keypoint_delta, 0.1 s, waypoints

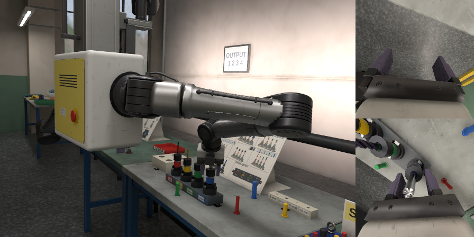R 135 331 1089, 7 93 37, 98 0 -18, 46. L -285 340 1413, 0 100 0, 62 0 -79, 94. Base. Camera 458, 0 13 99, 100 -4 0

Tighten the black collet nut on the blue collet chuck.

R525499501464500473463500527 L500499500501500501501500501 B500500500
